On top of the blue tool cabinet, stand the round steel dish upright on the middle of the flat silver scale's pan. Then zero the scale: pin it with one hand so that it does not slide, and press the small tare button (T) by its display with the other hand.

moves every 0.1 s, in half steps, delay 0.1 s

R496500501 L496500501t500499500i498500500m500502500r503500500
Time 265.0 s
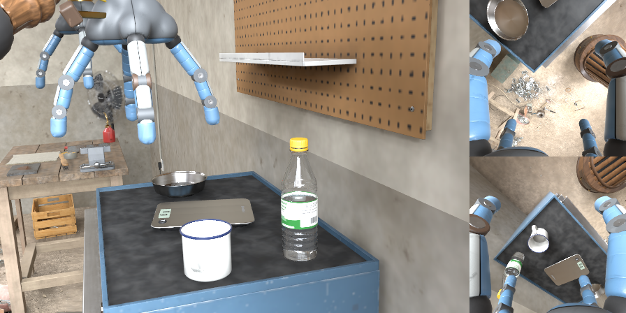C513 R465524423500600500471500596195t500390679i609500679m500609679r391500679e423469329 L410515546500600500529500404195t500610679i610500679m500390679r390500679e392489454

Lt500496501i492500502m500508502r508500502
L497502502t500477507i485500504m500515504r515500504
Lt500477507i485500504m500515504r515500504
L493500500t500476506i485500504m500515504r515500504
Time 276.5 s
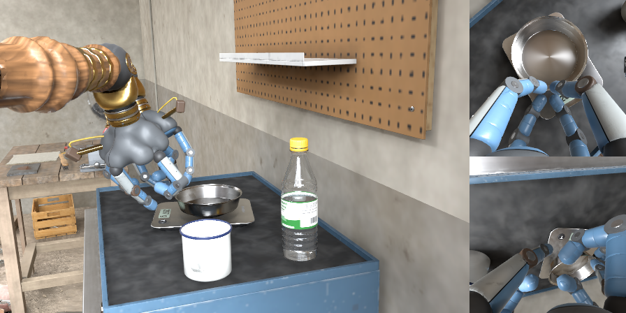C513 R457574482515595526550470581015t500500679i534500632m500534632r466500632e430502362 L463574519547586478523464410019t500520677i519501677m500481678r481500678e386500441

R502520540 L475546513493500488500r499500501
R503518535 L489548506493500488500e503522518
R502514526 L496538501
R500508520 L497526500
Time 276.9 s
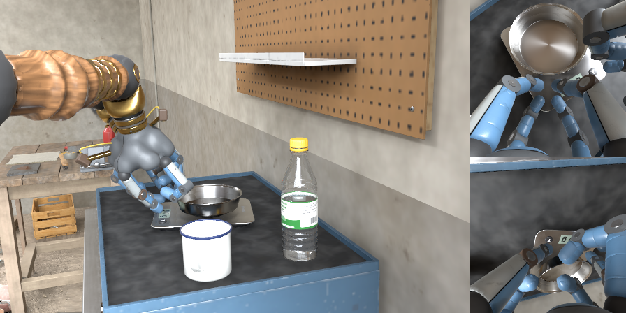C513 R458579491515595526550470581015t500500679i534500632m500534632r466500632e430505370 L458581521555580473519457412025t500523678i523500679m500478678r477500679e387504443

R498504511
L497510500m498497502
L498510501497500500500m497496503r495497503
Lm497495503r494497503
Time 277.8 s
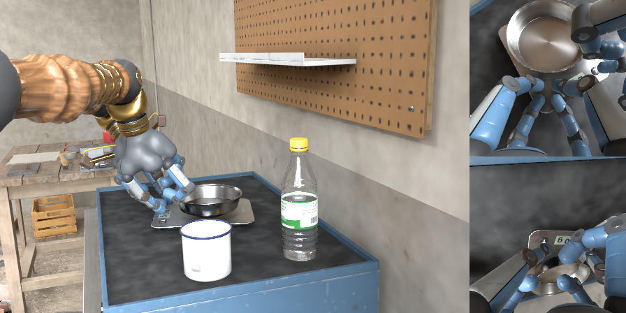C513 R458580493516595526550469581015t500500679i534500632m500534632r466500632e429506373 L458583521555579473518456412022t500522678i523500679m502481677r480502677e387505444

L497510500m495490504r491495504
R498500501 Lr490495504
Lm495490504
Lm495490504r489495504
R496506501 Lm495489504r489495505
R496516501e498508501 Lr489495505
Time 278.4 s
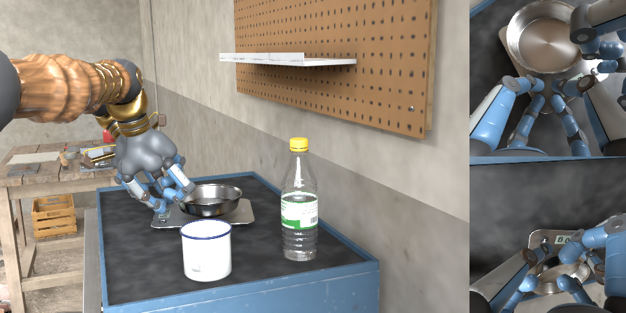C513 R458580493516595526550469581015t500500679i534500632m500534632r466500632e429506373 L458583521556579473518457412023t500522678i523500679m501479678r479500678e387505444

R498522501 Lr488495505
R498522501 Lm495489505r488495505
R497520502
R498514501 Lm495488505r487495505
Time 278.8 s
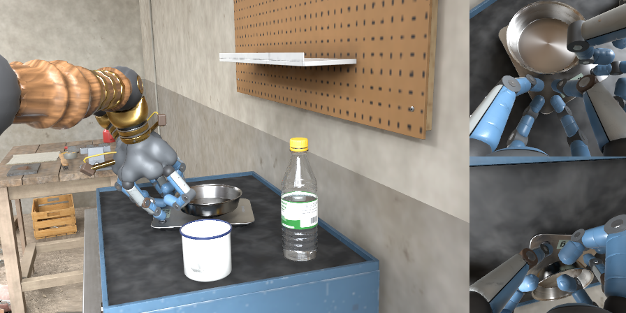C513 R458584493516595526550470581015t500500679i534500632m500534632r466500632e429508373 L458583521556579473518456412024t500522678i523500679m500479678r479500678e387505444

R498510501
Lr487496505
R500500503t500496503
R500490503t500495503 Lm495488505r486496505
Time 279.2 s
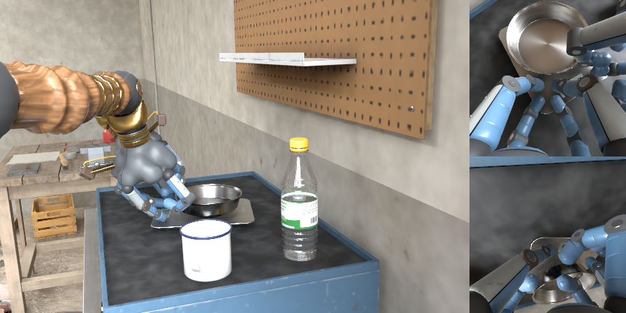C513 R458585493516595526550469581011t500504676i534500632m500534632r466500632e429509373 L458583521556578473518456412025t500522678i523500679m500478678r479499678e387505444

R500478503t500494503
R498470501t500495503 Lm495487505
R497476502t500499500 Lr486496506
R497490502t500502499 Lr485496506
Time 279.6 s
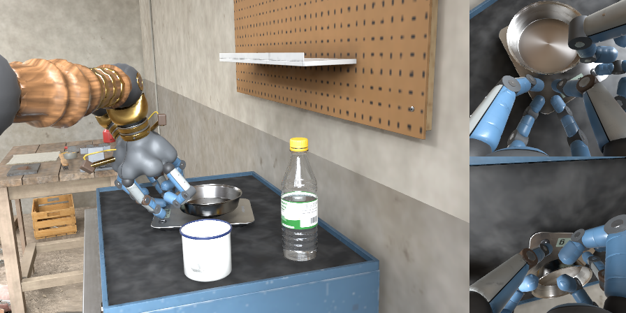C513 R458581493516595526550469581017t500498680i534500632m500534632r466500632e429507373 L458583521556578473518456412024t500522678i523500679m500478678r478500678e387505444

R497498502
Lm495486505
hold
R494490495e501494492 L492502503t500506500i506500500m496480504r478497505
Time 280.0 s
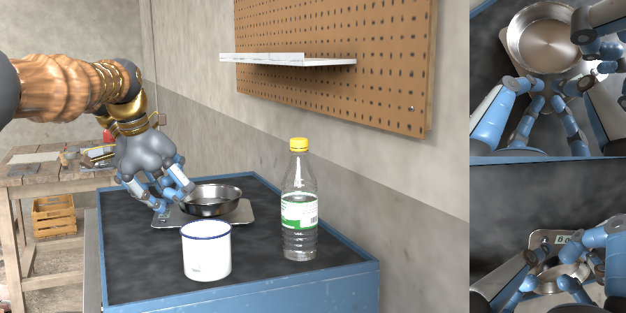C513 R458580493516595526550469581015t500500679i534500632m500534632r466500632e429506373 L458583521556578473518456412024t500522678i523500679m500478679r478500679e387505444

R490474483 L487480509t500512500i511500500m496472504r471497504
R483454467 L476456518t500516501i517500500m497466502r465497502
R477440452 L463434530i513500500m498473499r472498499
R472432446e502472442 L451424538t500507500m502498497r497502497
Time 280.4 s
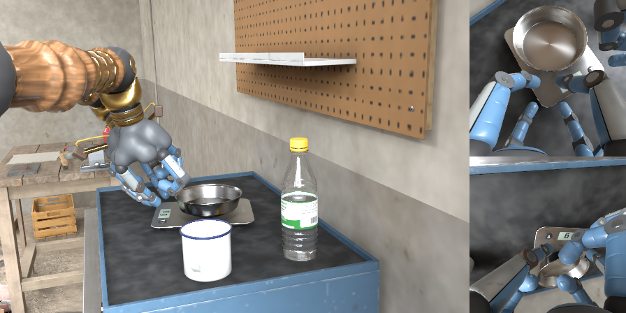C513 R456573488516595526550469581015t500500679i534500632m500534632r466500632e430503368 L455576524555579473519456412065t500536679i534500679m496450682r450497682e387503444

R472432441e501466440 L446426545m504511498r512503498
R472440446 L449434545m504515498r516503498e515470534
R478448454 L455446540m502510499r512502499
R485464469 L470464530m501505499
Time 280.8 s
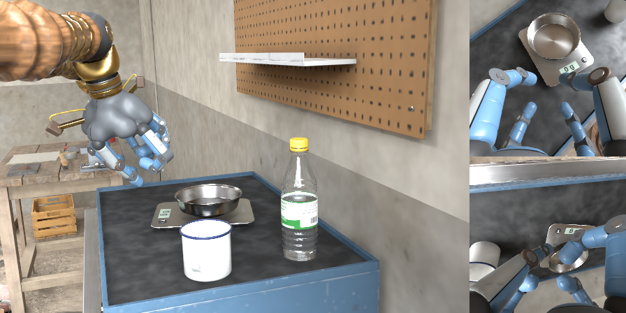C513 R451558475516595527550469581015t500500679i534500632m500534632r466500632e430495355 L445560532556578473519457412064t500540679i539500679m500456679r456500679e390496449

R492486486 L486484515
Lr501500500
Lm500501500
hold
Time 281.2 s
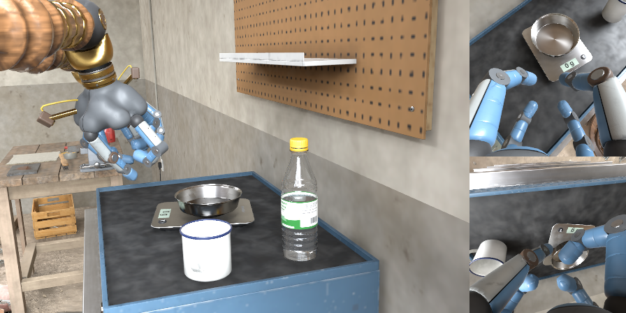C513 R450555472516595526550469581015t500500679i534500632m500534632r466500632e430493351 L442557535555579473518456412061t500540679i539500679m500459679r460500679e391494452

L494500502
hold
hold
hold
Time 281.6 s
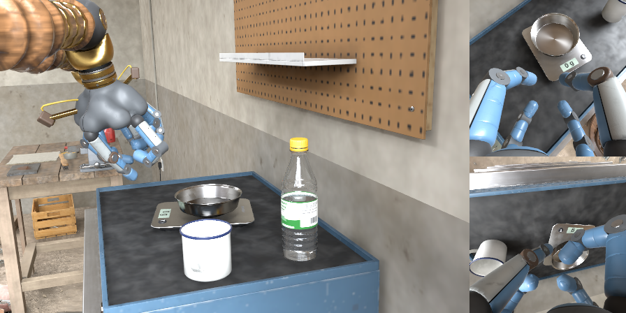C513 R450555472516595526550469581015t500500679i534500632m500534632r466500632e430493351 L442557535555579473518456412060t500540679i539500679m500460679r460500679e391494452

hold
hold
hold
hold
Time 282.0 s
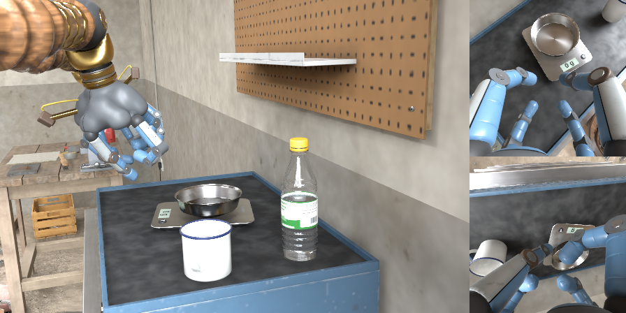C513 R450555472516595526550469581015t500500679i534500632m500534632r466500632e430493351 L442557535555579473518456412060t500540679i539500679m500460679r460500679e391494452

hold
hold
hold
hold
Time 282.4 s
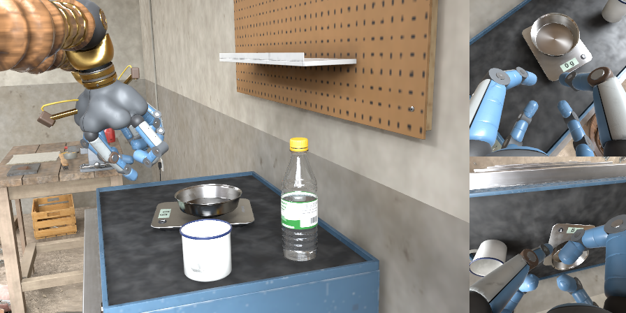C513 R450555472516595526550469581015t500500679i534500632m500534632r466500632e430493351 L442557535555579473518456412060t500540679i539500679m500460679r460500679e391494452

done
